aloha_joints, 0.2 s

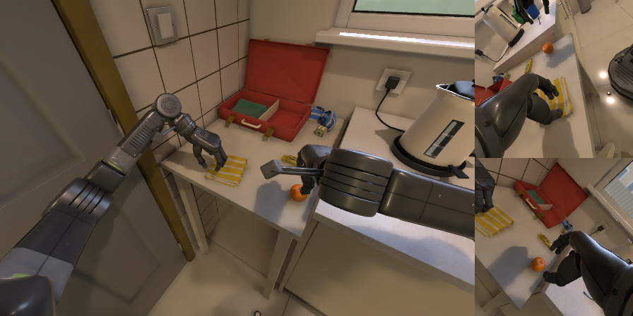R joints 83 30 -72 129 37 -103 80, 455 -58 983, 24 2 -97, 97 5 24, 49, tips 15 15 124, 24 79 125, 6 79 125, -10 40 66, -21 39 60. L joints 62 36 -37 74 91 -93 -62, 537 215 887, 0 -5 -100, -2 100 -5, 28, tips 15 -25 125, 24 -69 126, 6 -68 125, -10 -40 66, -22 -39 59. Torso joints 244. Base. Head 13 38. Camera 120 21 1338, 71 18 -68, 23 -97 -2
[1.079, 0.632, -0.644, 1.296, 1.590, -1.625, -1.082, 0.29, 0.015, -0.025, 0.125, 0.024, -0.069, 0.126, 0.006, -0.068, 0.125, -0.010, -0.040, 0.066, -0.022, -0.039, 0.059, 1.441, 0.532, -1.248, 2.254, 0.641, -1.793, 1.391, 0.51, 0.015, 0.015, 0.124, 0.024, 0.079, 0.125, 0.006, 0.079, 0.125, -0.010, 0.040, 0.066, -0.021, 0.039, 0.060, 0.244, 0.000, 0.000, 0.000, 0.229, 0.663]

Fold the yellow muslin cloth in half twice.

[1.058, 0.648, -0.629, 1.354, 1.549, -1.556, -0.947, 0.42, 0.015, -0.019, 0.125, 0.024, -0.074, 0.126, 0.006, -0.074, 0.125, -0.010, -0.040, 0.066, -0.021, -0.039, 0.059, 1.441, 0.532, -1.249, 2.253, 0.641, -1.793, 1.391, 0.52, 0.015, 0.014, 0.124, 0.024, 0.078, 0.125, 0.006, 0.078, 0.125, -0.010, 0.040, 0.066, -0.021, 0.039, 0.060, 0.244, 0.000, 0.000, 0.000, 0.228, 0.666]
